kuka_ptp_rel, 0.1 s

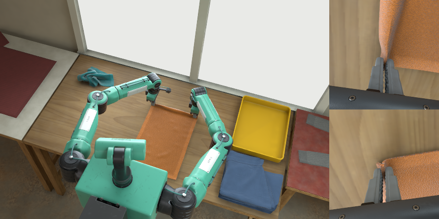R joints 79 15 -88 50 -97 82 -55, 770 -137 28, 0 0 -100, -100 0 0, 6. L joints 82 14 -97 49 90 -79 -55, 768 133 27, -1 0 -100, -100 1 1, 4. Torso joints 608. Base. Camera -481 -323 1780, 56 17 -81, 33 -94 3

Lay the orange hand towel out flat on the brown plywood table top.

R: PTP_REL {A1 -0.01, A2 0.05, A3 -0.01, A4 0.10, A5 -0.01, A6 0.00, A7 0.06}
R: GRIP(7.2)
L: GRIP(0.0)
